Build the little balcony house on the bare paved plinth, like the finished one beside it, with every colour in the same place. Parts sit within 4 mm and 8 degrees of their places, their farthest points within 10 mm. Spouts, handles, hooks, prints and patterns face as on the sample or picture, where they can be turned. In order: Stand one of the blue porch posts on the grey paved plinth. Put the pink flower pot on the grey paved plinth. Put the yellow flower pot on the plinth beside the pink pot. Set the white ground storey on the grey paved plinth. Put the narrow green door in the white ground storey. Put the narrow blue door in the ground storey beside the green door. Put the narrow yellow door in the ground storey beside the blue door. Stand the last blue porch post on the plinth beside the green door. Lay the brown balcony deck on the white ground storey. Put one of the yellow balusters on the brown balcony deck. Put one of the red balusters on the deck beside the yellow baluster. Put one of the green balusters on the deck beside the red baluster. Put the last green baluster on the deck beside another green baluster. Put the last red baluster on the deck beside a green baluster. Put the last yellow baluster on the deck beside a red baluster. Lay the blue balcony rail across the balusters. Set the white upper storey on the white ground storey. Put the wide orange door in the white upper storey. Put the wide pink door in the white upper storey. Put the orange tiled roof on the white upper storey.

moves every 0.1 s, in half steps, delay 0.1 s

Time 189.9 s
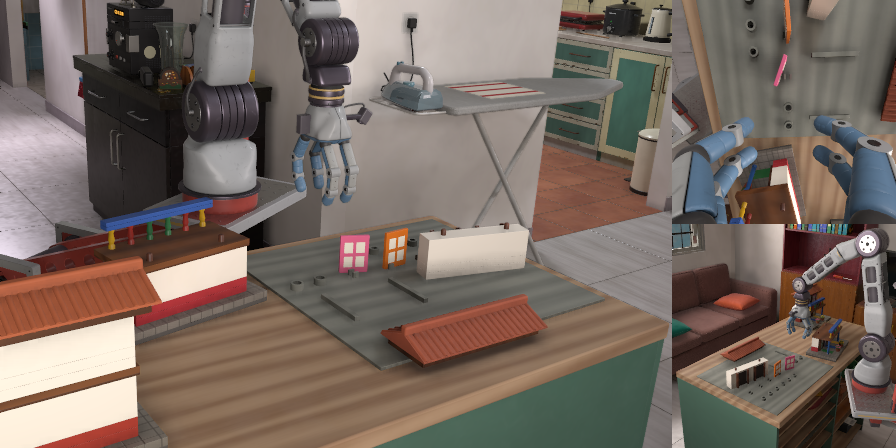C519 R503609595500600500554500416064t519460646i518541646m482541646r482460646e458489656

R607510532500508498500
R605510533502510498500
R605510533502510498500
R604510531500510498500
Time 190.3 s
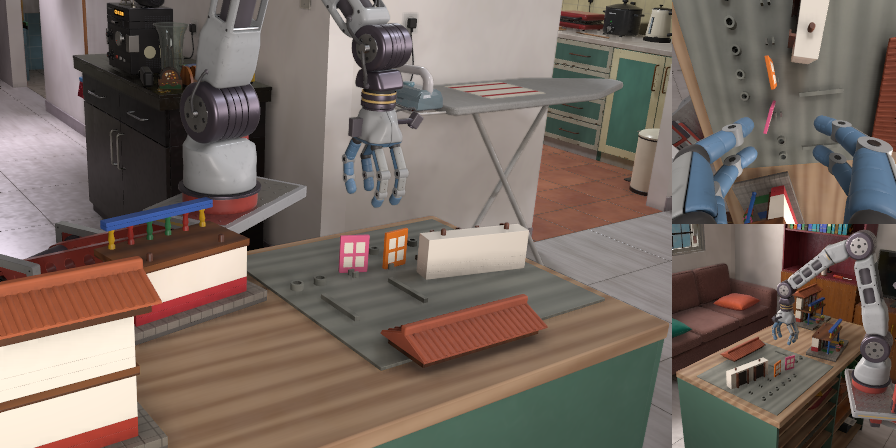C519 R525611602500600500549500413064t519460646i518541646m482541646r482460646e468492653

R605508533500508498500
R605512533500508500500
R605514533500508500500
R604520531500510500500
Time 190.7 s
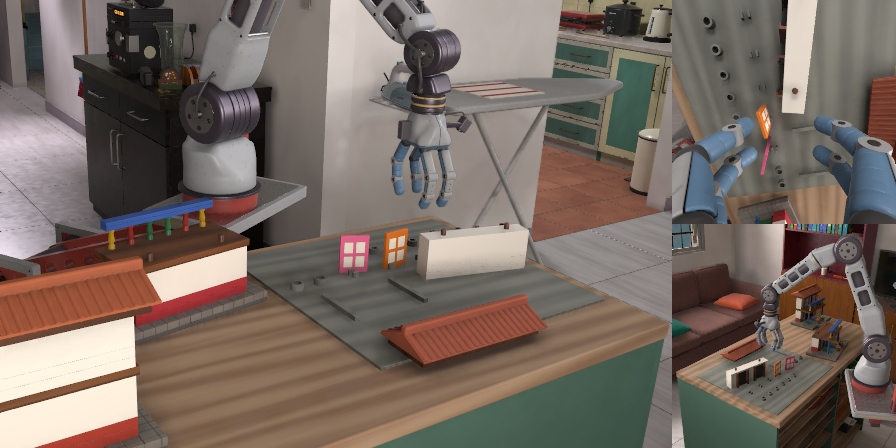C519 R547613609499600500543500410064t519460646i518541646m482541646r482460646e482496651

R600524529500510498500
R590534526500508498500
R574540523500506498500
R549542515
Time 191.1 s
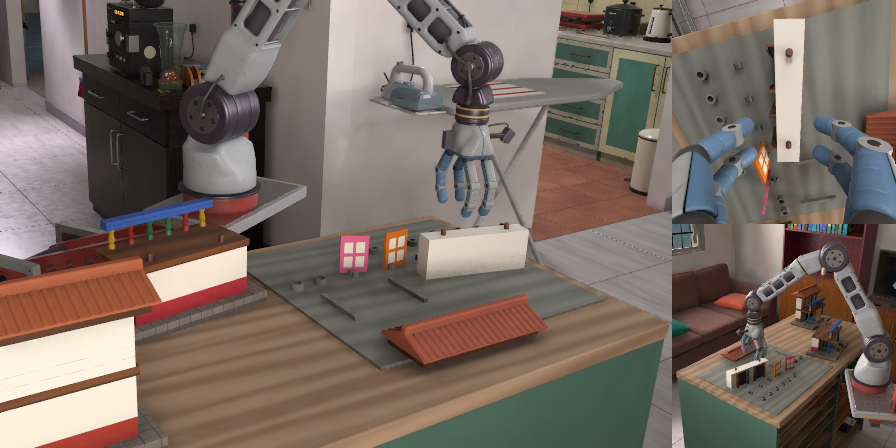C519 R566620614499600500537500407064t519460646i518541646m482541646r482460646e496504650

R525536506
R508522501
hold
hold
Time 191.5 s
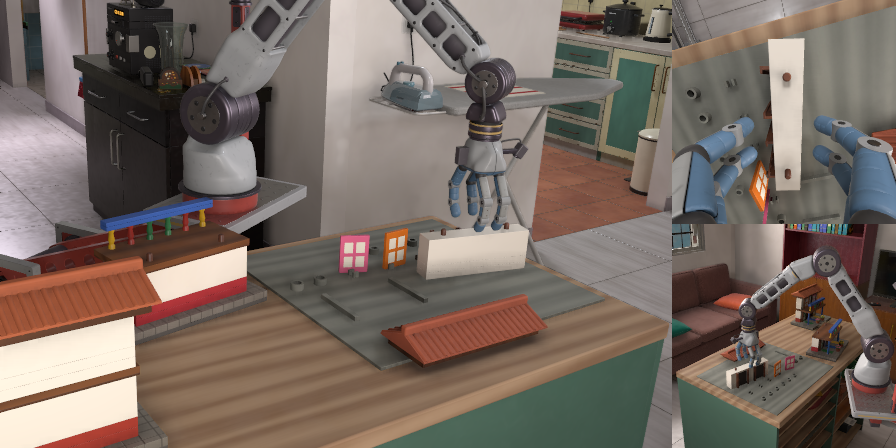C519 R569625615500600500537500407064t519460646i518541646m482541646r482460646e500506649

hold
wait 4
R500506500500502502500
R500512500
R500520500
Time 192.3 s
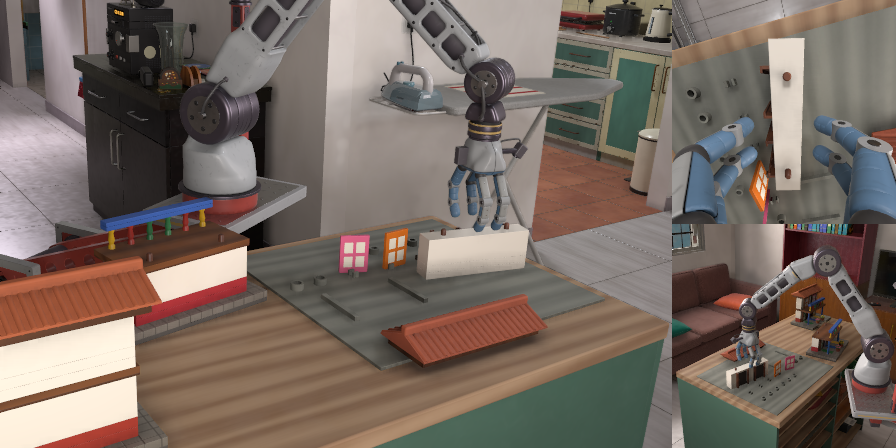C519 R569626615499600500536500407064t519460646i518541646m482541646r482460646e500507649

R498524500
R500528500
R500528500
R500526500
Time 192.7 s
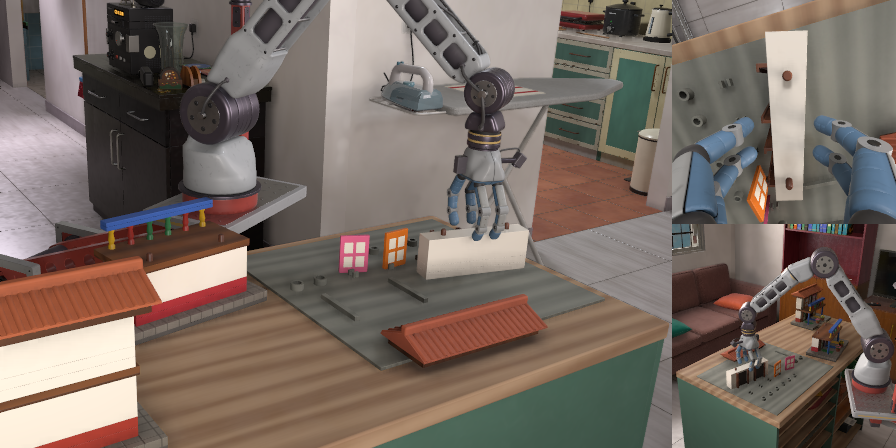C519 R569631615499600500536500407064t519460646i518541646m482541646r482460646e503509647

R500524500
R500516500
hold
hold
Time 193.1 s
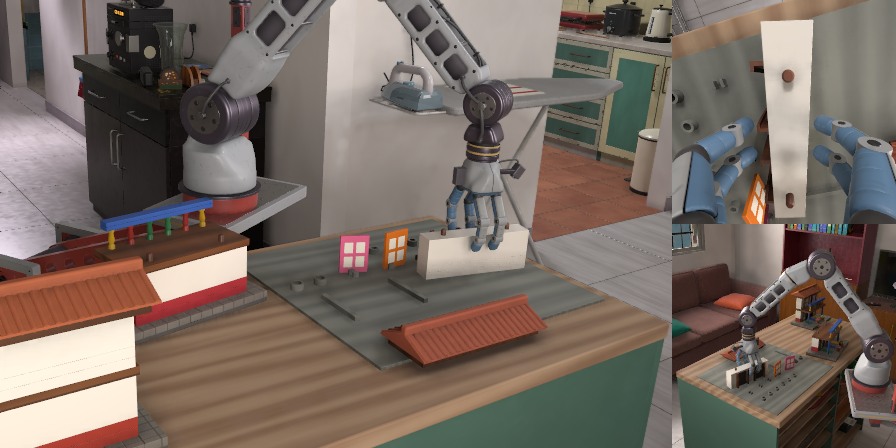C519 R569635615499600500536500407064t519460646i518541646m482541646r482460646e504510647

Rt500502500i500498500m500498500r500502500
Rt500505500i500495500m500495500r500505500
Ri500495500
Rt500505500i500495500m500495500r500505500
Rt500505500i500495500m500495500r500505500
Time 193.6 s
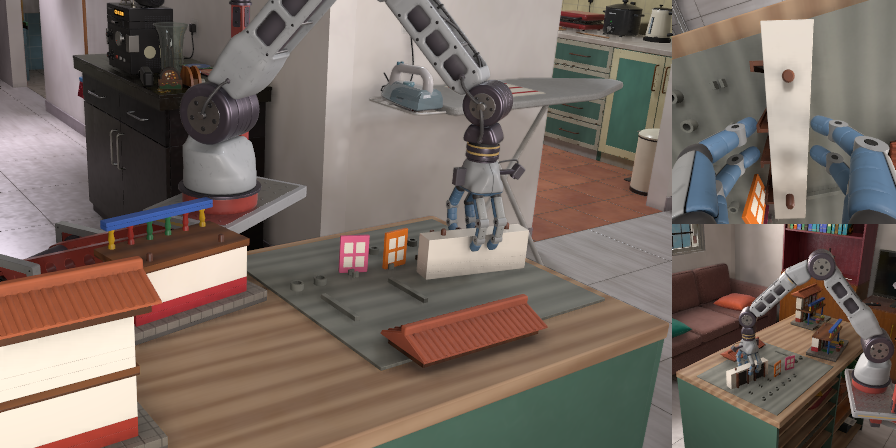C519 R569635615499600500536500407056t519464646i518536646m482537646r482464646e504510647

Rt500505500i500495500r500505500
Rt500505500i500495500m500496500r500505500
Rt500499500i500495500m500496500r500504500
Ri500500501m500496500r500499500
Rt500504499i500495499r500505499
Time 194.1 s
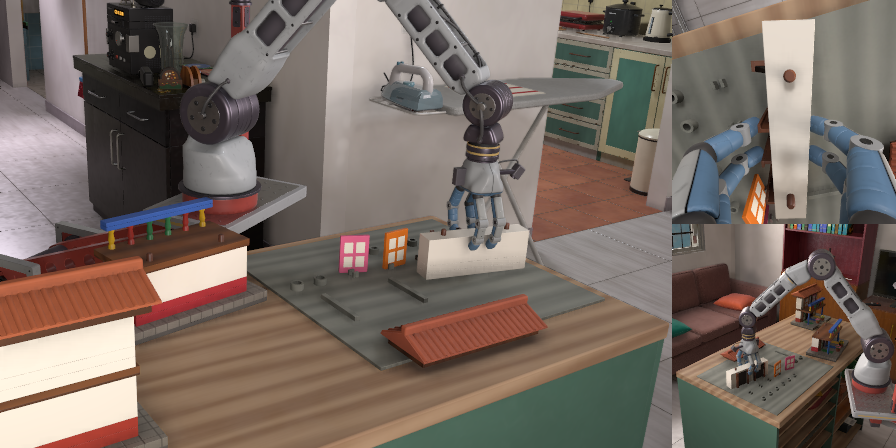C519 R569635615499600500536500407048t519467647i518532647m482531646r482468646e504510647

Rt500512497i500485496m500487497r500515496
Rt500519496i500476493m500478494r500525493
Rt500519495i500474492m500475492r500526492
hold
Rt500517495r500524493
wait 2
R500484500
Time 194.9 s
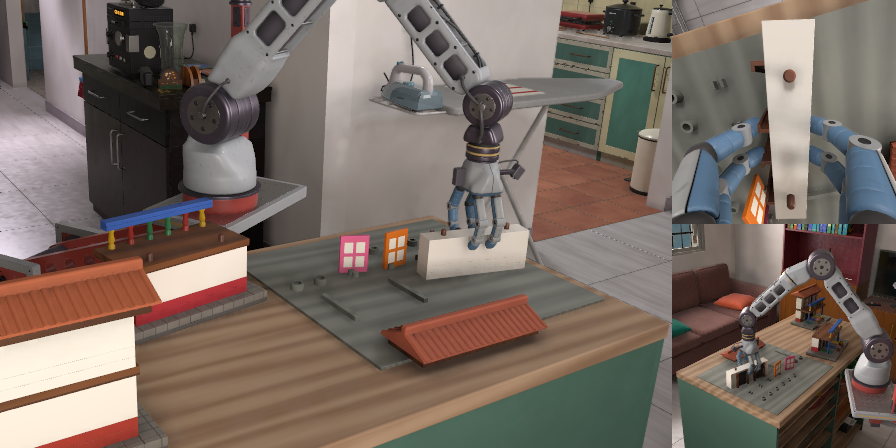C519 R569635615499600500536500407044t519471646i518530646m482530646r482471646e504510647

R496466498
R485444493
R473430488502498500500
R450422478502496500500
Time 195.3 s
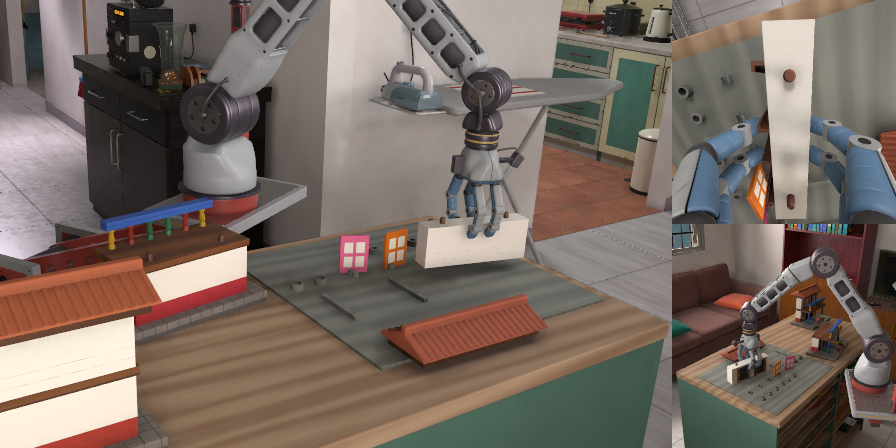C519 R567627614499600500537500407044t519471646i518530646m482530646r482471646e501507648

R432428469500494500500
R413440460498492500500
R405452457500490500500
R401464455500490500500
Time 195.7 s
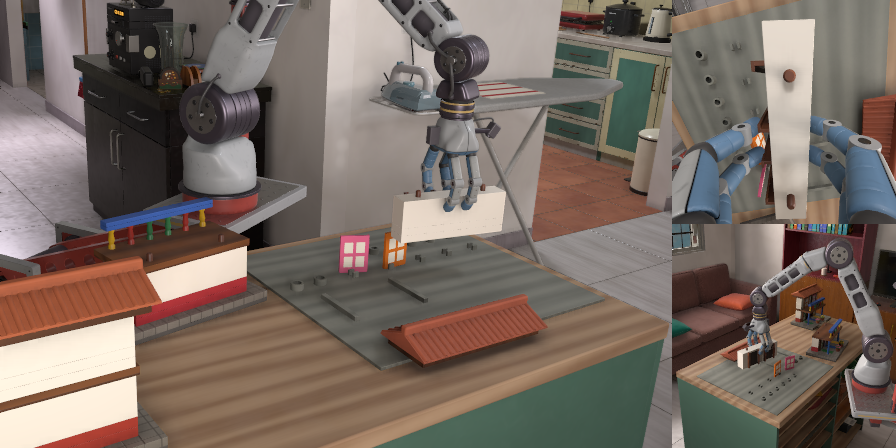C519 R549612606500600500542500409044t519471646i518530646m482530646r482471646e483497650

R401474455500490502500
R398478453500490502500
R396480451500492502500
R396480453498492500500
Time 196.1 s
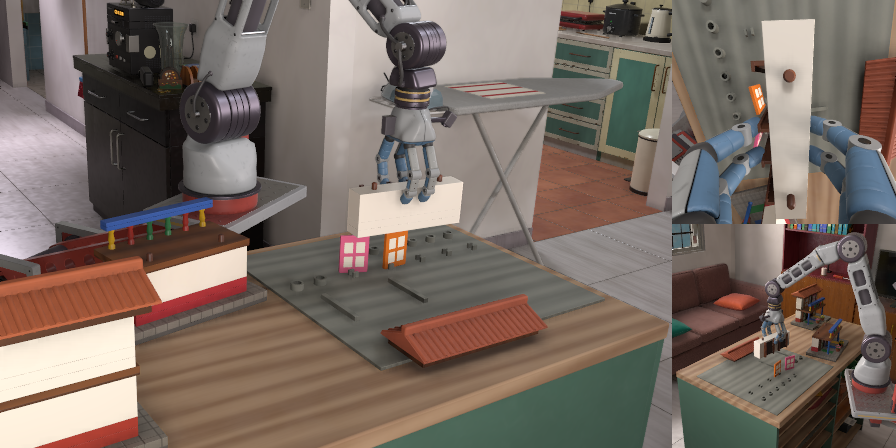C519 R528607596500600501548501412044t519471646i518530646m482530646r482471646e470493651

R398480453498490500500
R396480453500490502500
R396480453500490502500
R396480453500490502500
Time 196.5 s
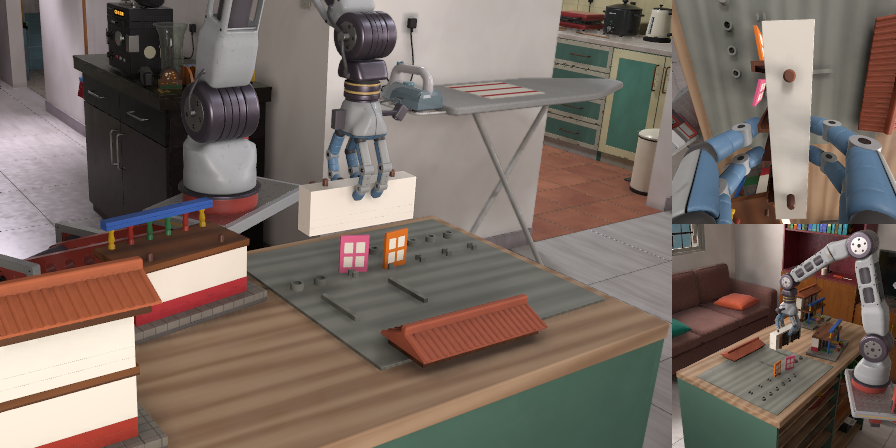C519 R507604587500600501554501416044t519471646i518530646m482530646r482471646e460490652

R398480453498490500500
R398482451498492500500
R396480453500492502500
R396480451500490502500
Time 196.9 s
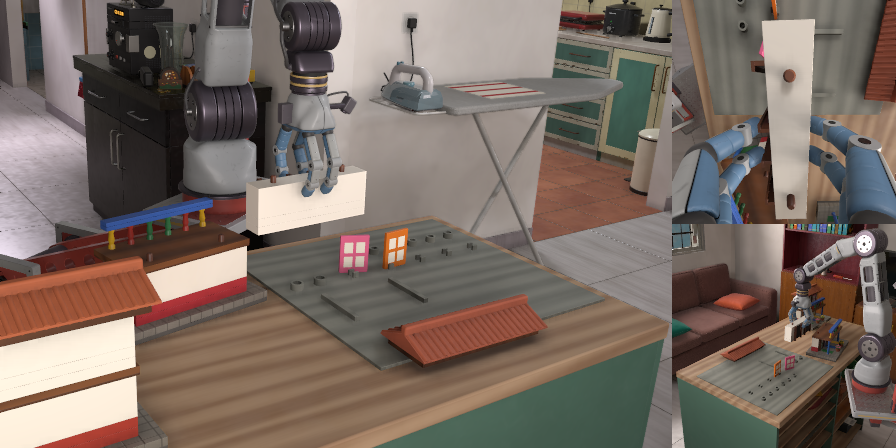C519 R485600577500600500560500420044t519471646i518530646m482530646r482471646e453489652

R398480453500490502500
R396482453498490502500
R396486451500490502500
R398492451500490500500
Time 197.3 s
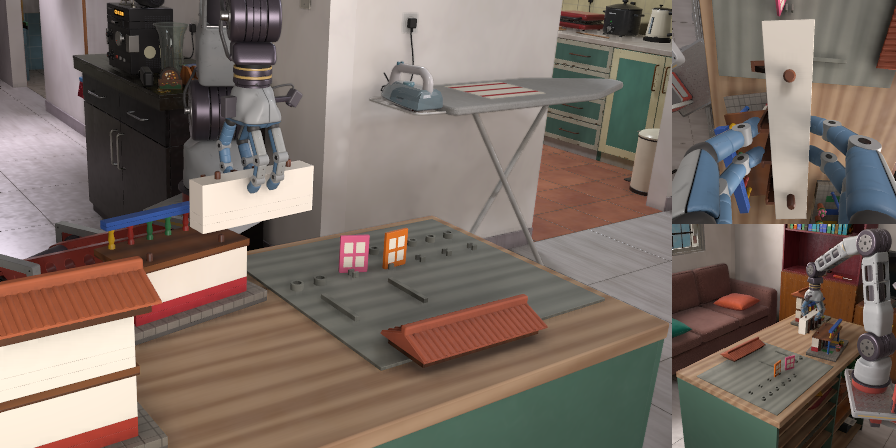C519 R463597567500600501565501424044t519471646i518530646m482530646r482471646e448489650

R402500453500492500500
R417510464498494502500
R438520470498494502500
R463526483
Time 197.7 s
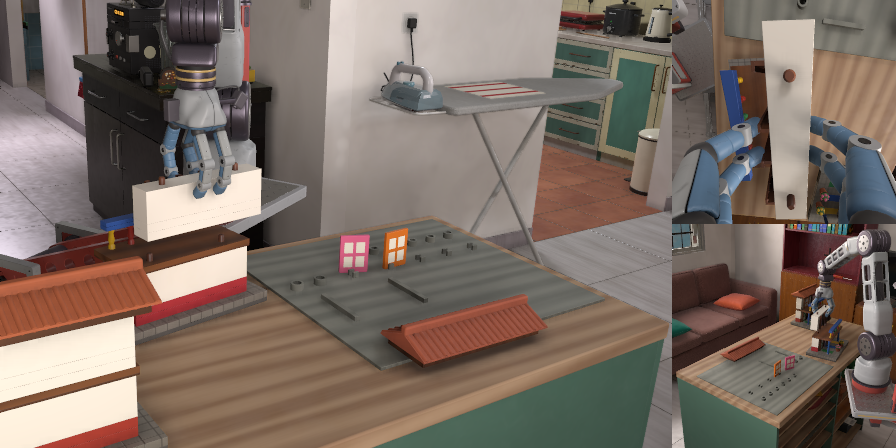C519 R446599559500600500569500428044t519471646i518530646m482530646r482471646e444491643

R481528491
R494516498
hold
R500498500
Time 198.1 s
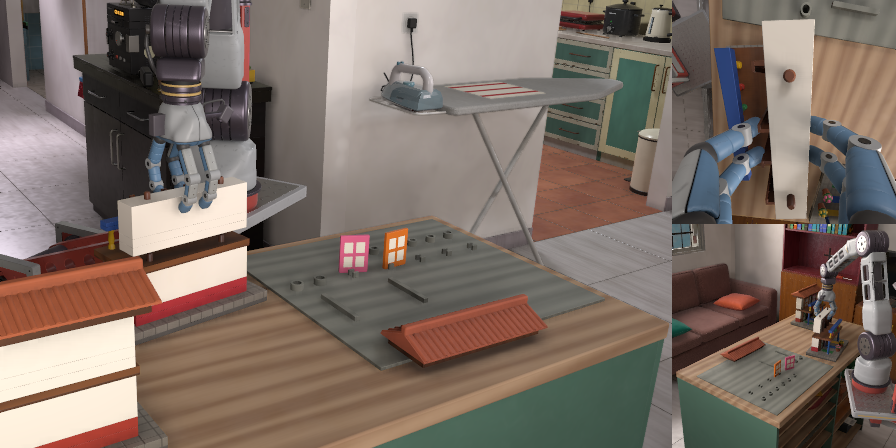C519 R443603558499600500570500428044t519471646i518530646m482530646r482471646e444492640

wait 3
R502502500
R502506500
R502510500
R500512500
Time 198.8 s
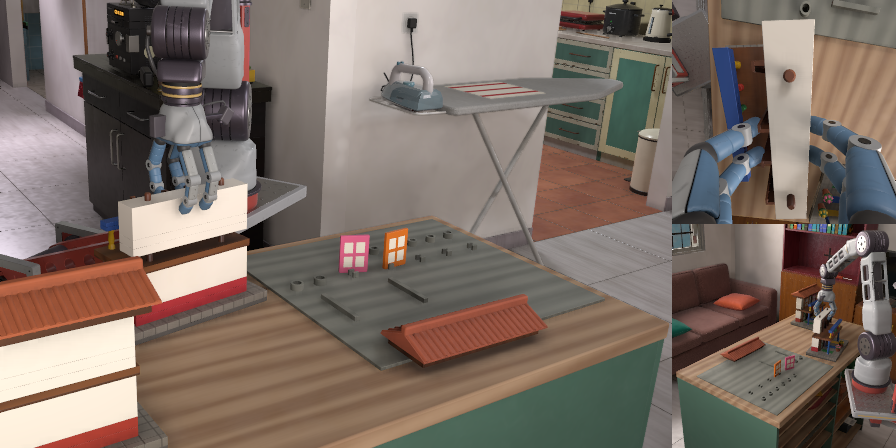C519 R444603558499600500570500428044t519471646i518530646m482530646r482471646e444492640

R500512500
R500512500
R500512500
R500512500
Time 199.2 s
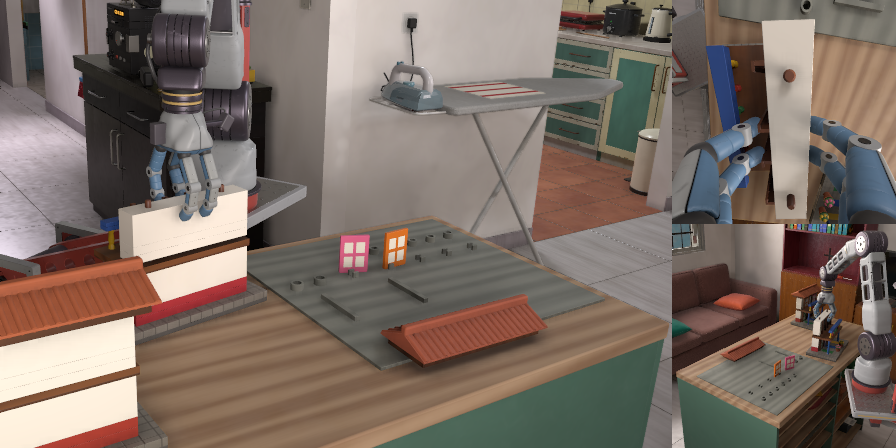C519 R444607558499600500570500428044t519471646i518530646m482530646r482471646e444493638

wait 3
Rt500513496i500481495m500481495r500518495
Rt500504499i500493499m500493499r500506499
Rt500499500i500501500m500501500r500499500
hold
Ri500501500m500501500
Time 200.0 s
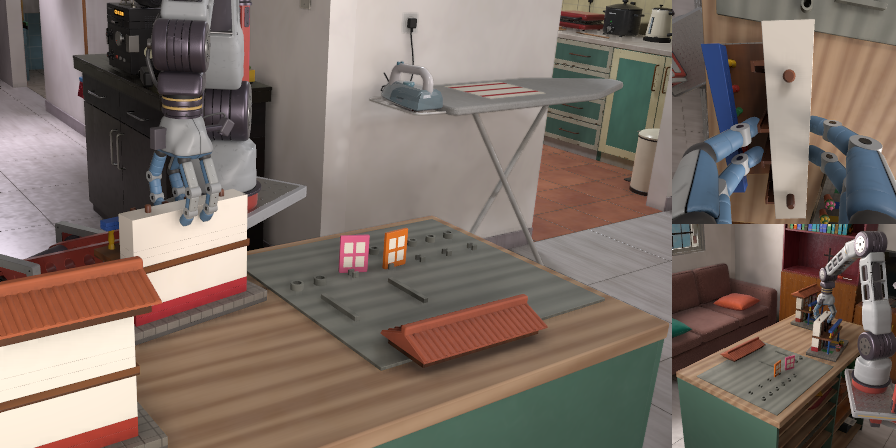C519 R444608558499600500570500428048t519468646i518532647m482533646r482468646e444493638

Rt500499500r500499500
Rt500497500i500502500m500502500r500498500
R500498500t500493500i500507500m500507500r500493500
R500490500t500493500i500507500m500508500r500493500
R500480500i500505500m500505500
R500472500
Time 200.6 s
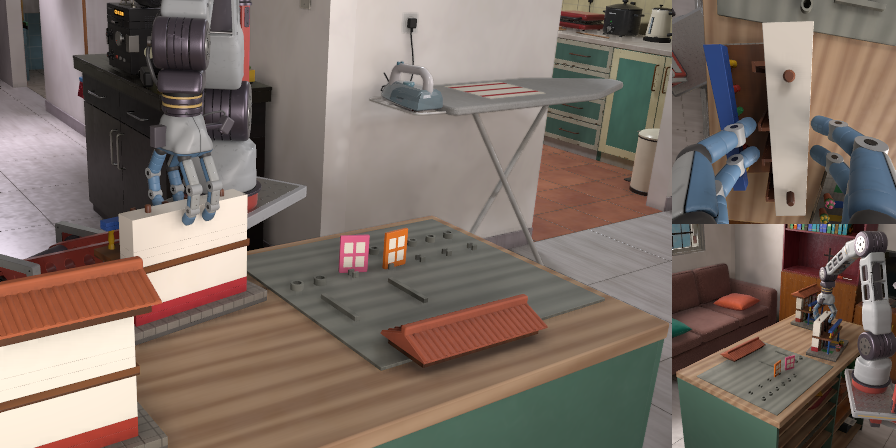C519 R444606558499600500570500428060t519462646i518538647m482539646r482462646e444493638

R500468500
R500476500
hold
hold
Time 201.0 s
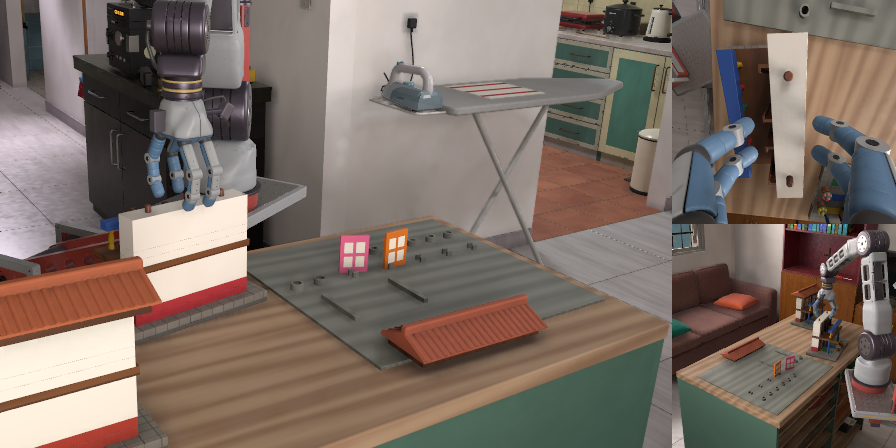C519 R444601558499600500570500428062t519461646i518539647m482539646r482461646e444492641

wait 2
R502486502t500502500i500498500m500498500r500502500
R506470506t500505500i500495500m500495500r500505500
R519462513t500508500i500491500m500492500r500508500
R533464520498500502500t500510500i500489500m500489500r500511500
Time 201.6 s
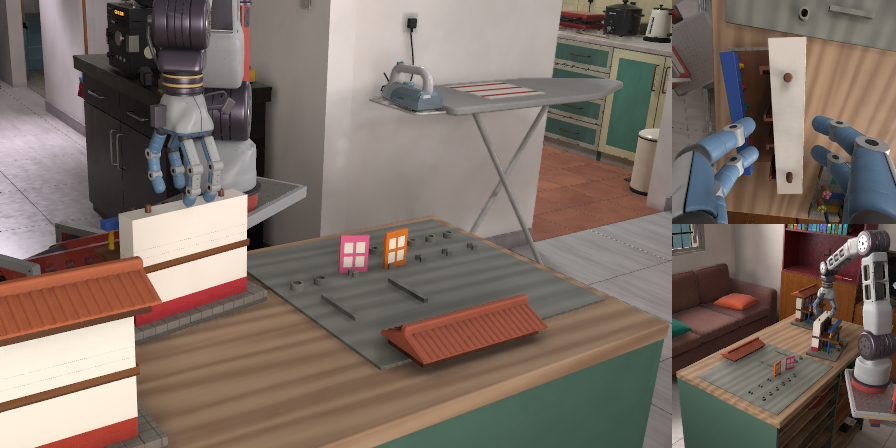C519 R444598559499600500570500428059t519463646i518537647m482538646r482463646e444491643

R557474534496502504500t500511500i500488500m500488500r500512500
R576488549496502504500t500511500i500488500m500489500r500511500
R588506558496502504500i500493500
R590516558494504506500t500505499i500493498m500493499r500507499
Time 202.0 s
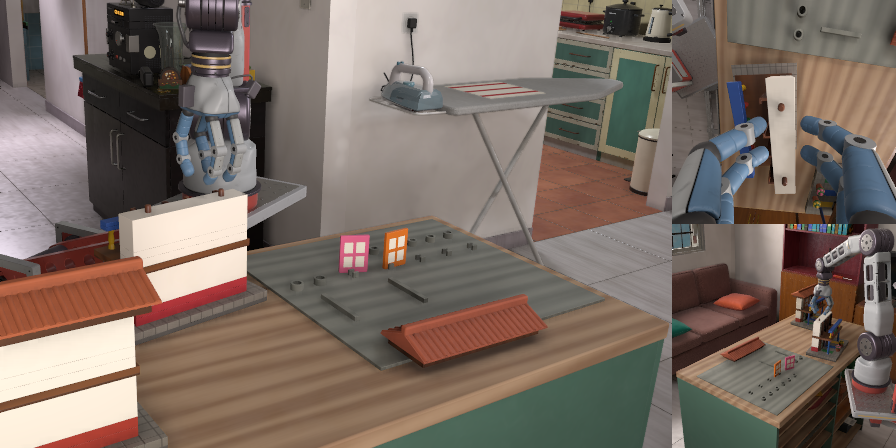C519 R455593565497600498569500428032t519476646i518524647m482525646r482475646e446489652

R590524558494504506500t500501500i500499500m500500501r500500501
R590530558496504504500t500503500i500497500m500498500r500502500
R590532556496502504500t500503499i500496499m500496499r500504499
R588534554494502504500t500509497i500486495m500485495r500515495
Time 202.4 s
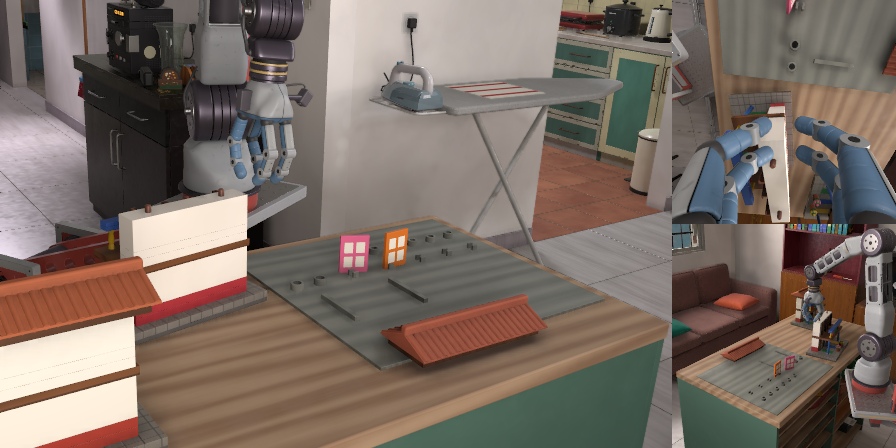C519 R476598579492599494567501426022t519481646i518519646m482521646r482480646e451488659

R588534556494504504500t500501501i500500501m500498501r500501501
R588534556496504504500t500502500i500497499m500497499r500503499
R588532556496502504500t500496502i500506503m500506503r500494503
R588532556496502504500m500504501r500496501
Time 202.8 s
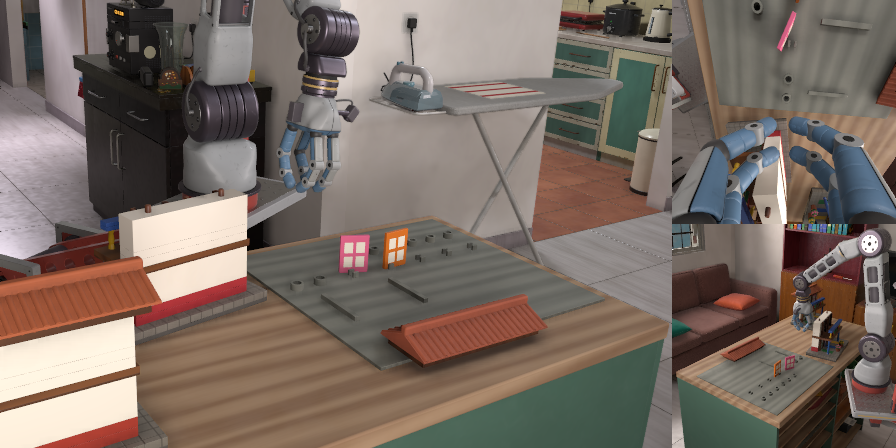C519 R495605590487599490565501424013t519485646i518513645m482514645r482486645e457488658

R590534556496504504500
R590536554496504504500
R588538554496504504500i500501500
R584540552496502504500
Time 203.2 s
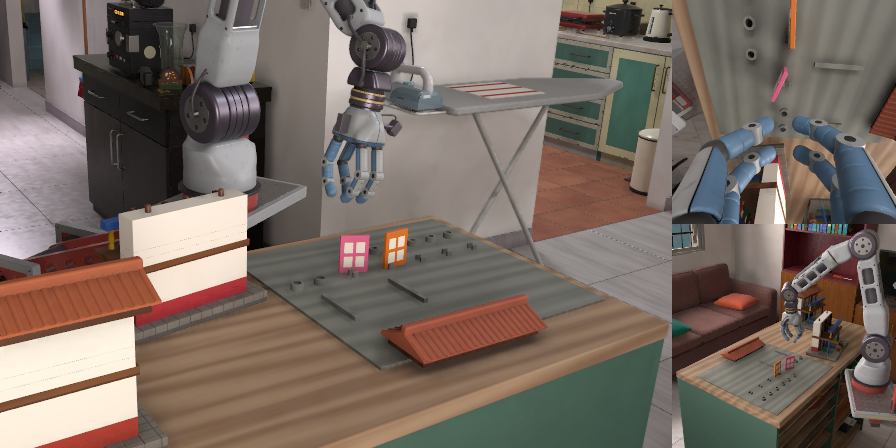C519 R513612602483598487564501423019t519482647i518517647m482518646r482482646e469491656

R576544549496502504500
R565544541496502502500
R544540527
R523530512500500500500
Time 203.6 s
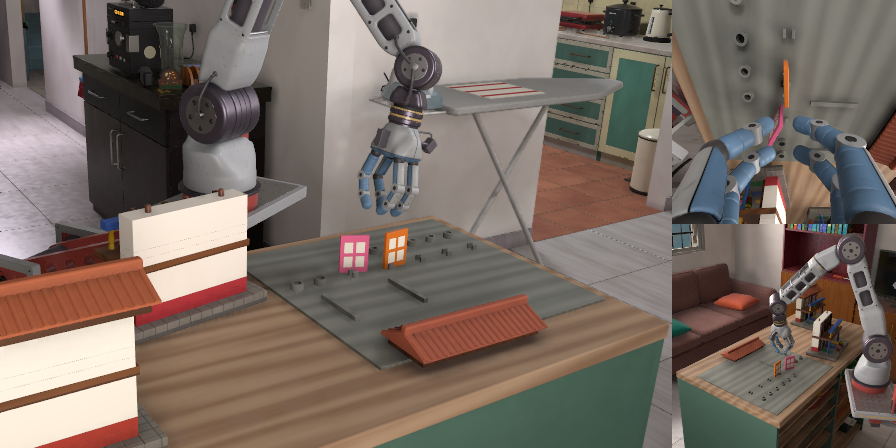C519 R527620610480597485562501422019t519482647i518518647m482518646r482482646e479494655

R508516503500500500500
R502506502
hold
R500500500
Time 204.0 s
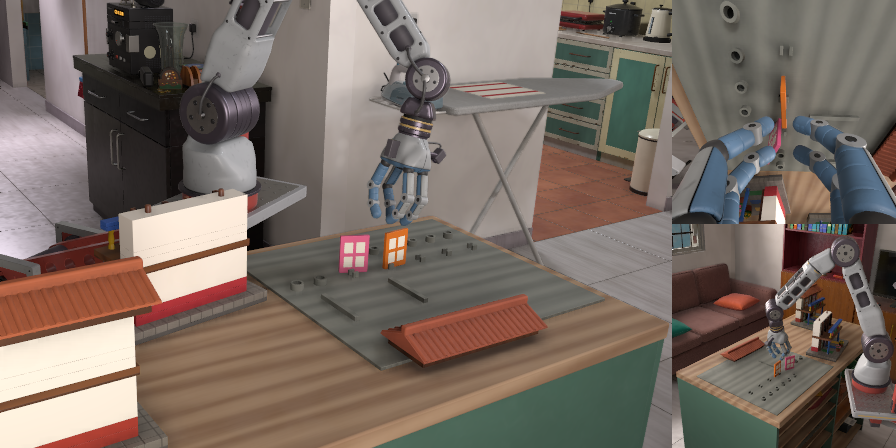C519 R530624612480597484562500422019t519482647i518518647m482518646r482482646e483496654

R500500500
R500506500
R500512500500502500500
R502520500
R500524500
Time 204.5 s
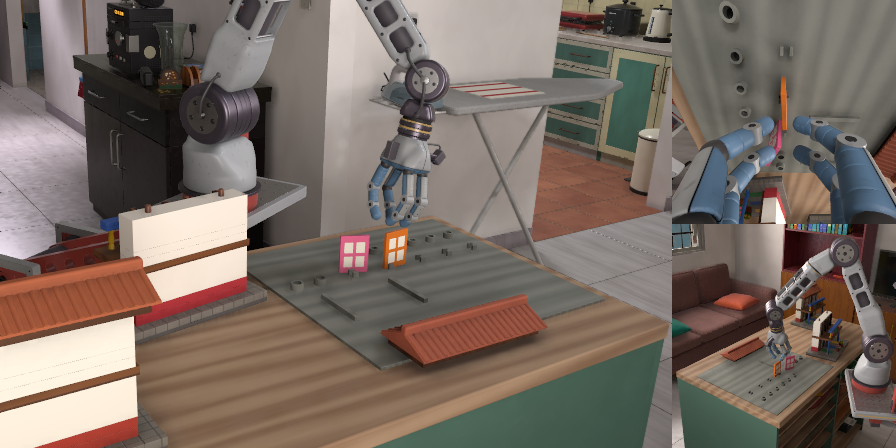C519 R530626612480597484561500421019t519482647i518518647m482518646r482482646e485497653

R500526500
R500524500
R502516500
hold
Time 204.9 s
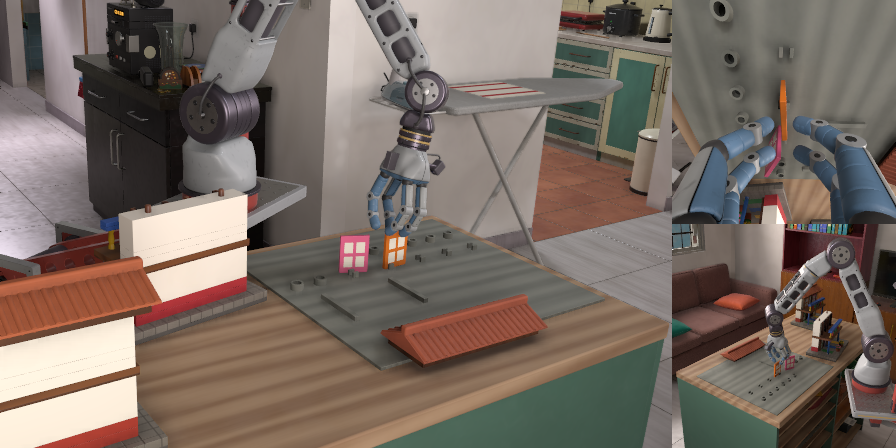C519 R530631612479597484561500421019t519482647i518518647m482518646r482482646e488499652

R500500500
hold
Rt500502500i500498500m500499500r500501500
Rt500505500i500495500m500496500r500505500
Rt500505500i500495500
Rt500505500i500495500m500496500r500505500
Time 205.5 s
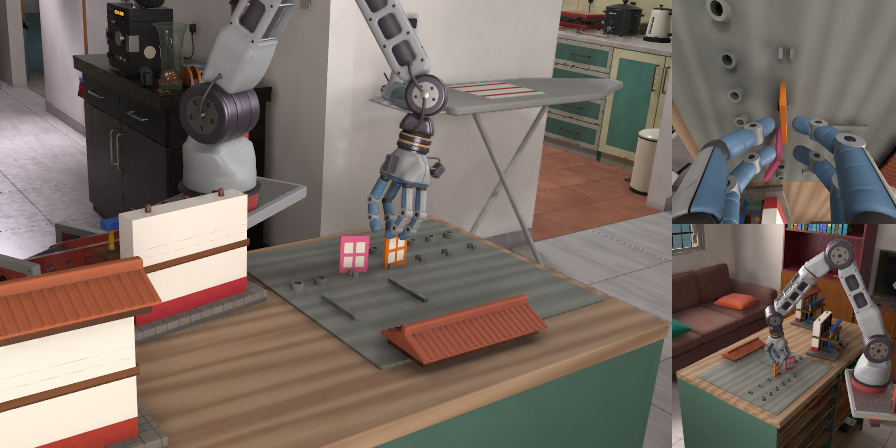C519 R530632612480597484561500421014t519485647i518515647m482516646r482484647e488499652

Rt500505500i500495500m500495500r500505500
Rt500505500i500495500r500505500
Rt500505500i500495500m500495500r500505500
Rt500500499i500499500m500495500r500505500
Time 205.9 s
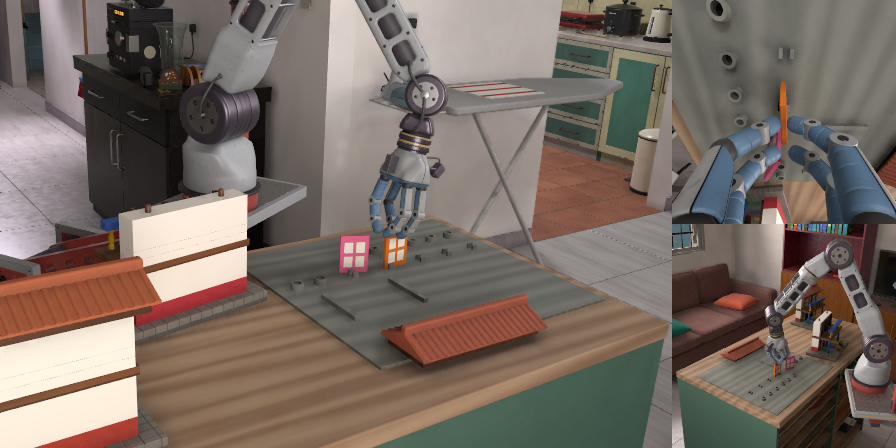C519 R530632612480597484561500421004t519490647i518511647m482511646r482490647e488499652

Rt500499499m500495500r500505500
Rm500495500
Rt500505498i500493497m500497498r500504498
Rt500509497i500488495m500492495r500508495
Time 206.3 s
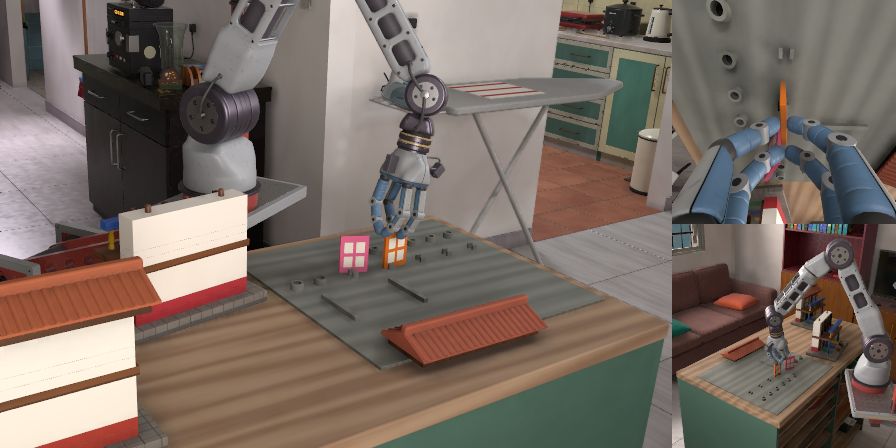C519 R530632612480597484561500421004t519490646i518510647m482507647r482494647e488499652

Rt500512496i500485493m500488493r500512493
hold
Rm500489495
hold
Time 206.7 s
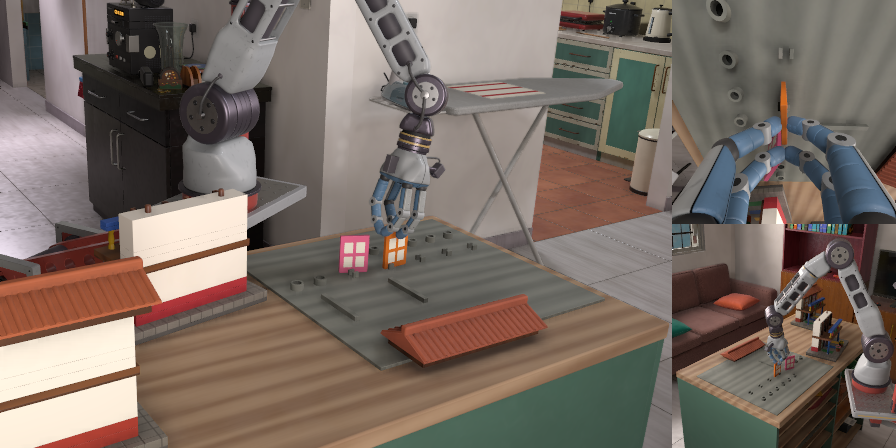C519 R530632612480597484561500421002t519492647i518509647m482506645r482495645e488499652

hold
R500484500
R500466500
R500442500
R498428500
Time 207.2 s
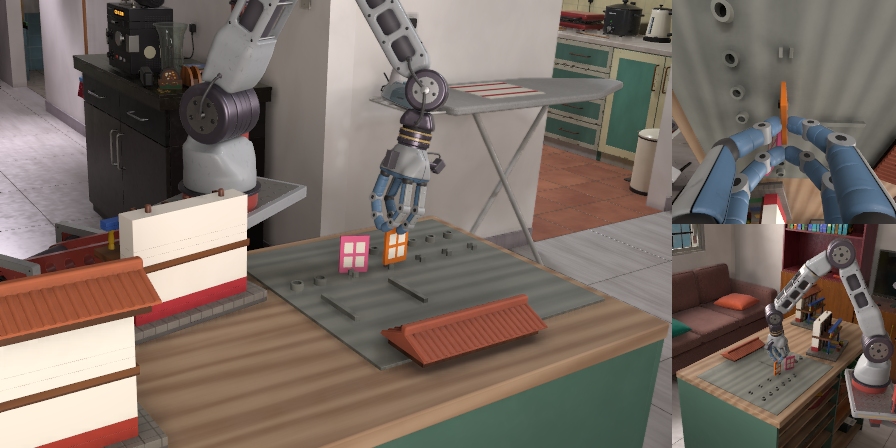C519 R530627612480597484562500421001t519492647i518509647m482506645r482495645e484497654

R490418497
R477420488
R454424475500498502500
R431430463500496502500
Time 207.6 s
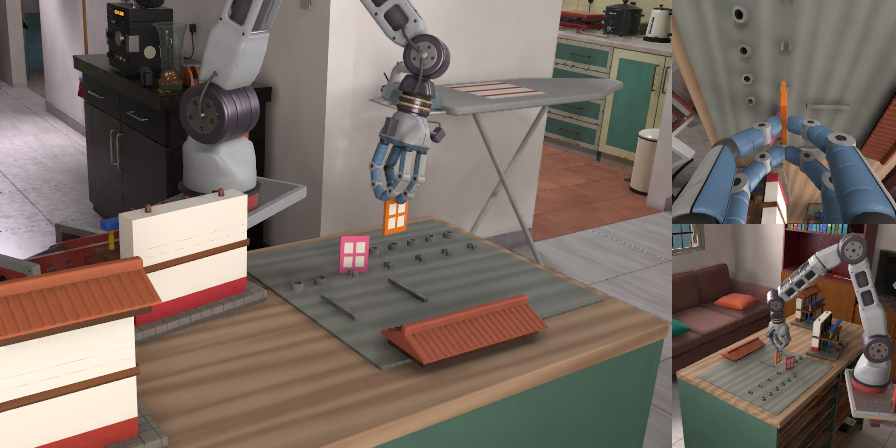C519 R527610610480597484562500421001t519492647i518509647m482506645r482495645e472491659

R417436456500496500500
R412442452500496500500
R410450450498496502500
R408454450498496502500
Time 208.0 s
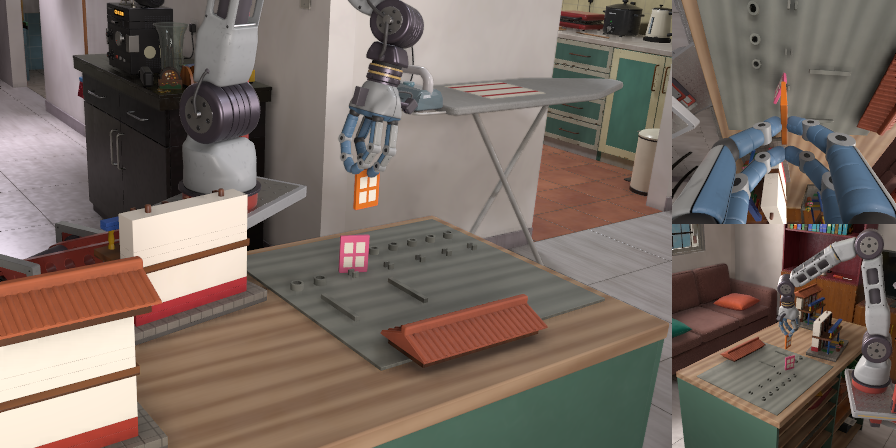C519 R510597601481597484564500423001t519492647i518509647m482506645r482495645e457488663

R406456451500496502500
R406456449500496500500
R406456449498494500500
R406456449
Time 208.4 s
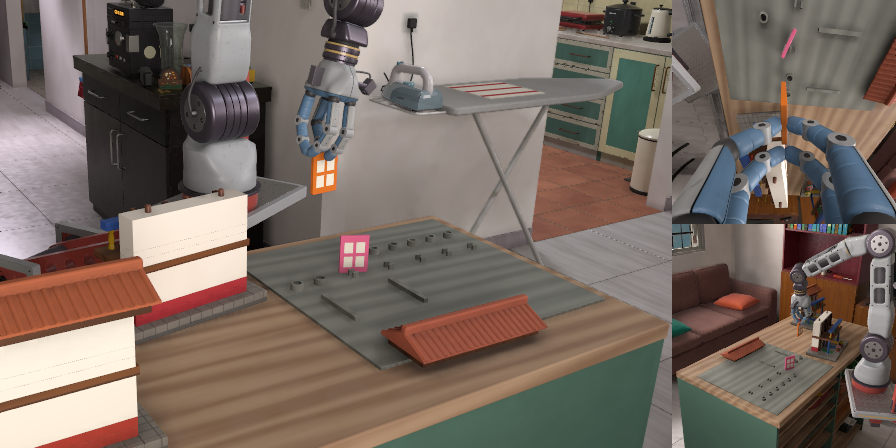C519 R490588590481597483566500425001t519492647i518509647m482506645r482495645e448486669

R406458449500496502500
R406458449500496502500
R406462449498496502500
R406468447498496502500
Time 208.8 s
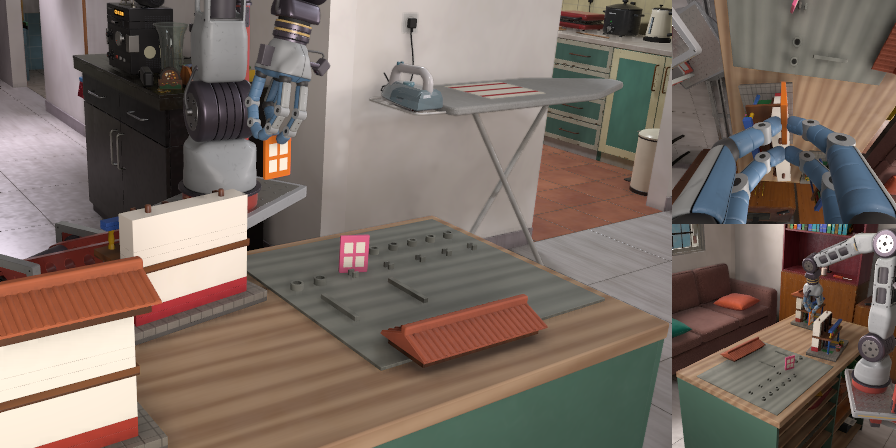C519 R473580581482597483569500427001t519492647i518509647m482506645r482495645e445486672

R406482449500496502500
R410494452500496502500
R431512463498496502500
R456526475
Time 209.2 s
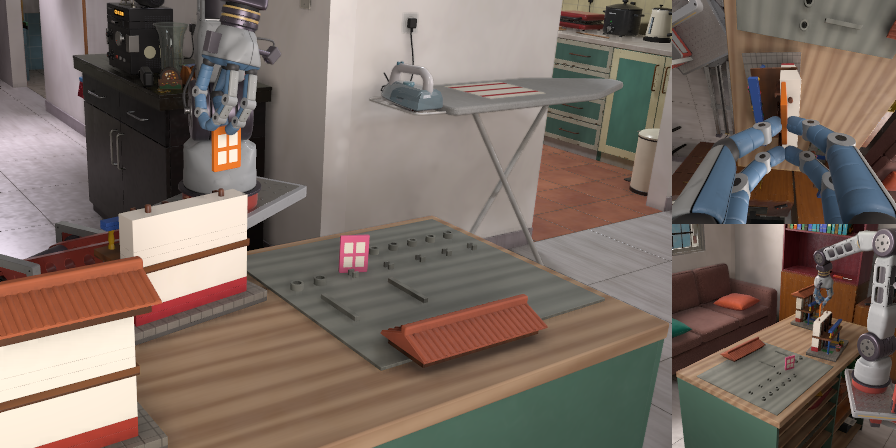C519 R451576569482597482571500430001t519492647i518509647m482506645r482495645e444486669

R477534486
R489534493
R496522498
hold
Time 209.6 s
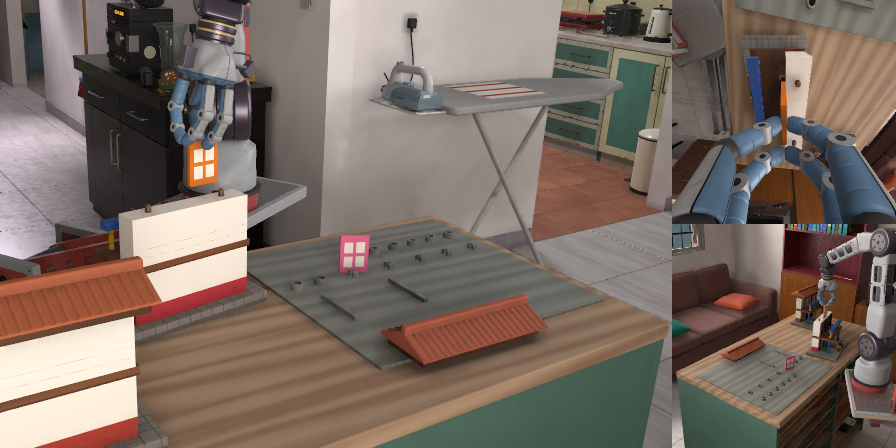C519 R447582567482597481571500430001t519492647i518509647m482506645r482495645e445486666

hold
hold
R502504500
R502508500
R502512500
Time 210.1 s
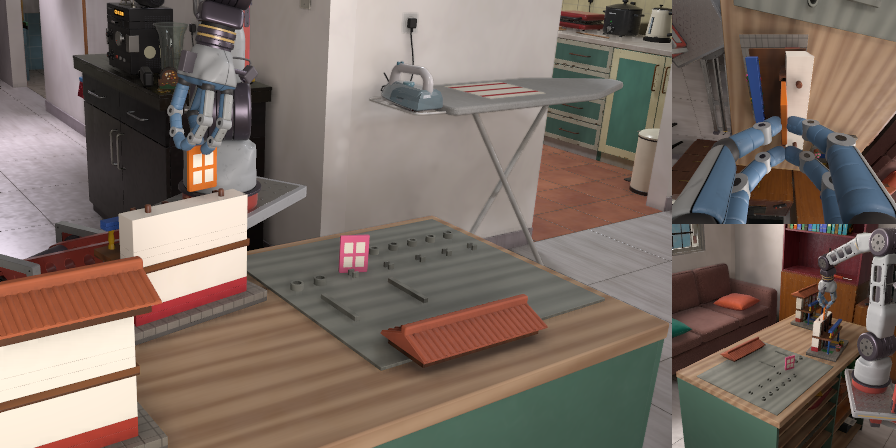C519 R447583567481596481571500430001t519492647i518509647m482506645r482495645e445486666

R502512500
R500514500
R500514500
R500510502
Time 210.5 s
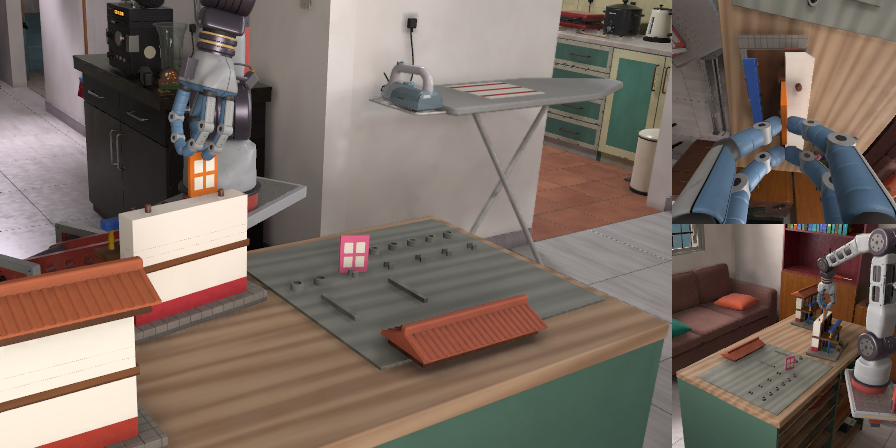C519 R447586567481596481571500430001t519492647i518509647m482506645r482495645e445487664

hold
R500500500
hold
hold
R500506500
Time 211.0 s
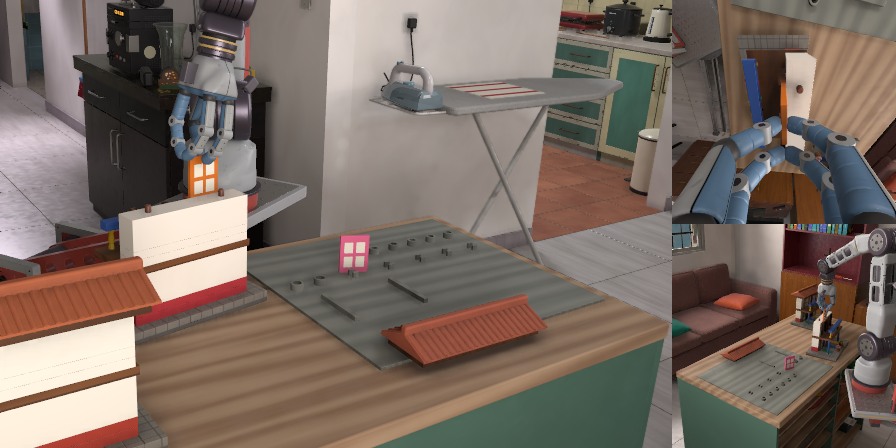C519 R447587567481596481571500430001t519492647i518509647m482506645r482495645e445487664

R500514500
R500522500
R500526500
R500530500
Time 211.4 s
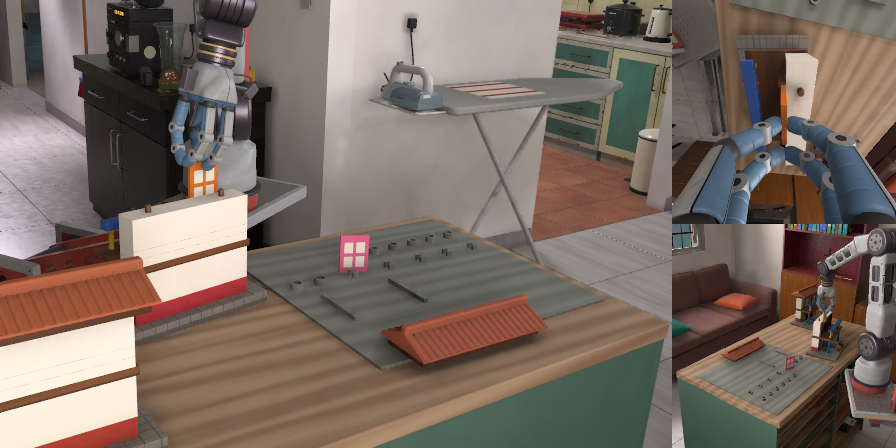C519 R447590567481596481571500430001t519492647i518509647m482506645r482495645e445487663

R500530500
R500528500
R498526500
R498524500
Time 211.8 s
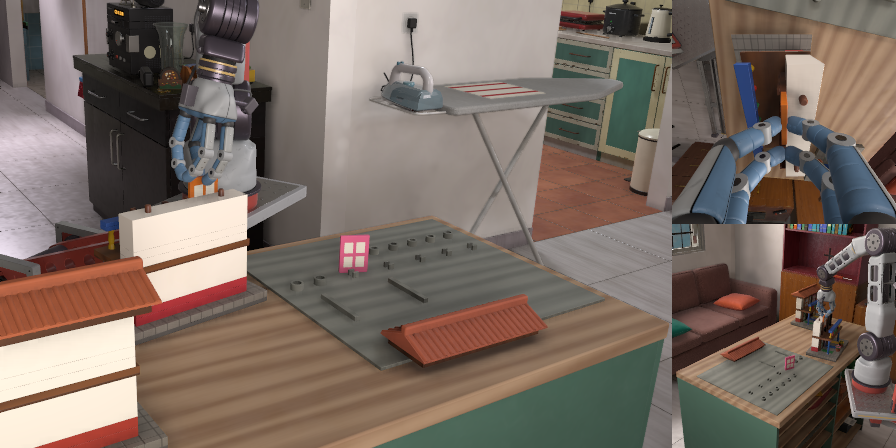C519 R447597567481596481571500430001t519492647i518509647m482506645r482495645e446487660

R500520498
hold
R500504500
hold
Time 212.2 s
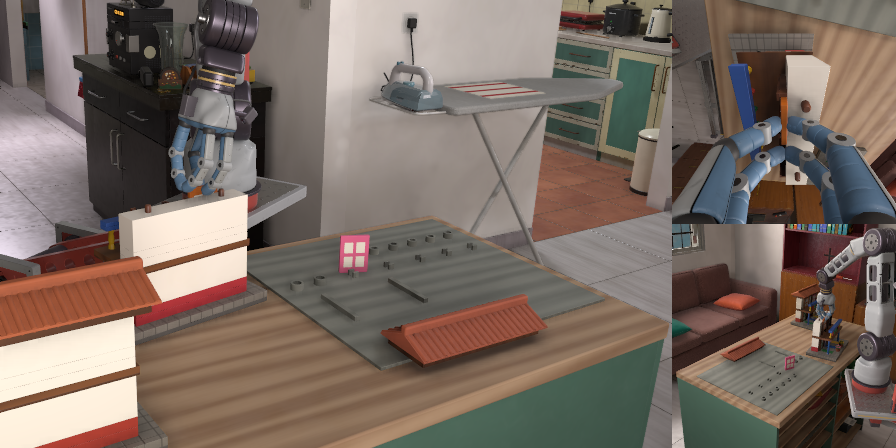C519 R447600567481596481572500430001t519492647i518509647m482506645r482495645e446488658

hold
R500498500t500508497i500489496m500492497r500508497
Rt500503499i500496499m500497499r500503499
R500498500t500499500i500501500m500501500r500499500
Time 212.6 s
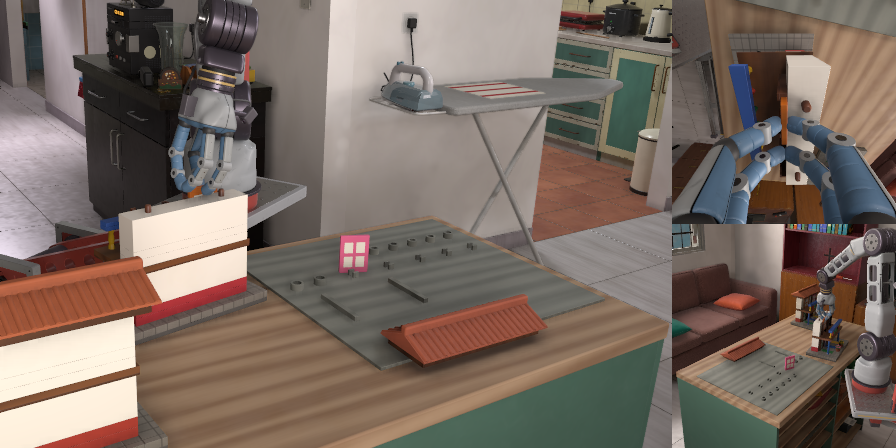C519 R447600567481596481571500430002t519492647i518510647m482507646r482494646e446488658

hold
Ri500500499
R500498500t500499500i500500499m500501500r500499500
R500488500t500497500i500503500m500503500r500497500
